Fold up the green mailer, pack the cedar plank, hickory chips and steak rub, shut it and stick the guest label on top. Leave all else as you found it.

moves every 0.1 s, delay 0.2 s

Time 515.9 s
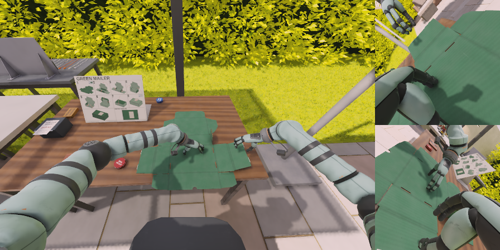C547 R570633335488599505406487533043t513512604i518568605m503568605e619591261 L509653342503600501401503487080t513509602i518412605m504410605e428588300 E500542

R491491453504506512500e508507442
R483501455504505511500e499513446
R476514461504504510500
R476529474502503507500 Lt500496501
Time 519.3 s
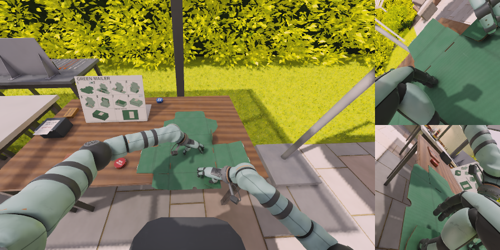C547 R521649306479597511413476543044t513511604i518568605m503568605e599618239 L509653342503600501401503487080t513509602i518412605m503410605e428588301 E500542

Lt501497501
Rt501499501
Lt501498500
Lm500503502
Lt501497500
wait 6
Rt500498500
hold
Lm500504501
hold
Lt502497501
hold
hold
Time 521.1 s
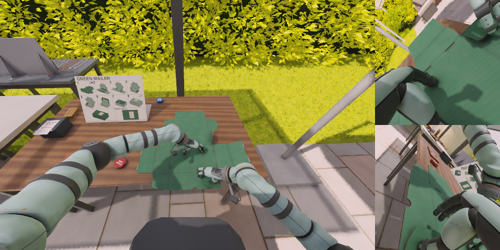C547 R521649306479597511413476543044t513511604i518568605m503568605e599618239 L509653342503600501401503487080t513509602i518412605m503410605e428588301 E500542

hold
hold
hold
Lm501504502
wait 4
Rt500498501 Lt501498500
hold
hold
Lm500505503
hold
hold
Rt500497500
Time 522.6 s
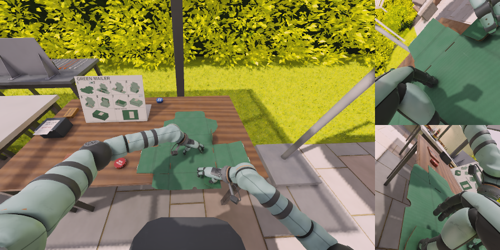C547 R521649306479597511413476543044t513511605i518568605m503568605e599618239 L509653342503600501401503487080t513509602i518412605m504410605e428588301 E500542

Lt502497501m500505502
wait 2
Lm500505501
hold
Rt500497500
hold
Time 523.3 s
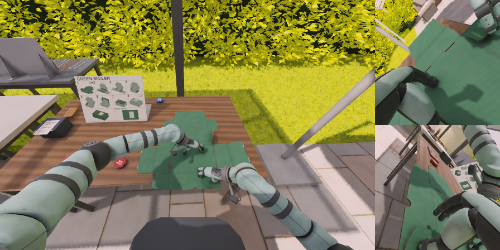C547 R521649306479597511413476543044t513511605i518568605m503568605e599618239 L509653342503600501401503487080t513509602i518412605m504410606e428588301 E500542

hold
Rt500497500
hold
hold
Lm500504502
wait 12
Lm499505501
hold
hold
hold
Rt499497501 Lm500505502
